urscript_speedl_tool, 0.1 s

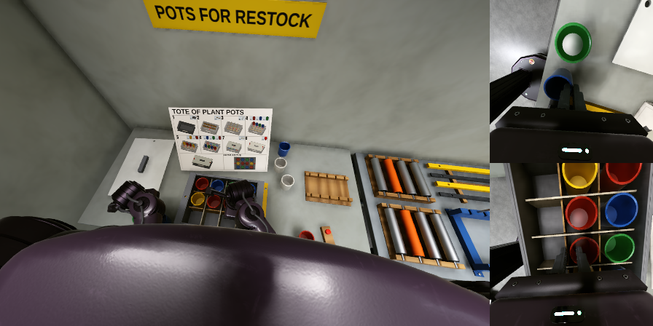R -60 684 188, -22 98 4, 13 -1 99, 18. L -333 687 172, 0 100 0, -13 0 99, 5. Base. Camera 752, 0 86 50, 100 0 0

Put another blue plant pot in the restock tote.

speedl(in_tool([0.004, 0.003, -0.042, 0.00, 0.00, 0.00]), a=5) # right
rq_move(214) # right
speedl(in_tool([0.000, -0.001, -0.033, 0.00, 0.00, 0.00]), a=5) # left
rq_move(255) # left
set_base([0.000, 0.000, 0.00])
